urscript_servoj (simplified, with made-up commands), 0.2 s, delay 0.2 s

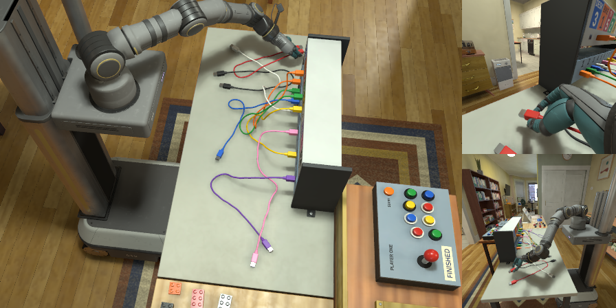R joints -35 81 20 49 88 -56 -10, 593 349 47, 58 35 -74, 51 -86 -1, 4, tips 13 27 104, 13 50 105, 5 37 56. Torso joints 583. Base. Camera 491 -824 1262, -6 51 -86, 99 12 0
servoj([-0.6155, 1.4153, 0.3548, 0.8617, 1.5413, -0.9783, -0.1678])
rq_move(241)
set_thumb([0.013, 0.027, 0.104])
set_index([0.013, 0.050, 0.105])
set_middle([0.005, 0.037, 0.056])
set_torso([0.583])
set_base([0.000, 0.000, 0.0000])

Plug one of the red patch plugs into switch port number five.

servoj([-0.5848, 1.0943, 0.3656, 1.3547, 1.5978, -1.1617, 0.1306])
rq_move(255)
set_thumb([0.013, 0.033, 0.103])
set_index([0.015, 0.042, 0.103])
